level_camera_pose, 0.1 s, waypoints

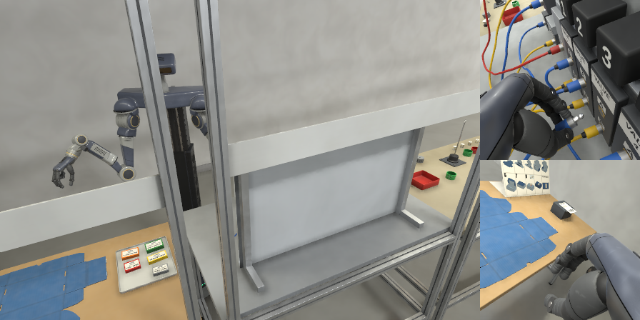R -910 815 1327, 7 94 -32, -63 -21 -75, 28, tips 15 25 124, 24 68 125, 6 68 125, -10 40 66, -21 39 59. L 294 946 1257, 15 93 -34, -92 0 -39, 9, tips 15 -34 124, 23 -58 125, 7 -58 125, -11 -43 56, -22 -42 51. Base. Camera 1917, -2 48 88, 100 5 0
R272704582507594468437479425028t500500500i500500500m500500500r500500500l500500500 L574736564515593466408500461009t500500500i500500500m500500500r500500500l500500500 B500500500

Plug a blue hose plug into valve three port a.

R272704582507595468436480426027 L575736558515593466408500461000t502476491i498512495m499513494r501501500l501501500
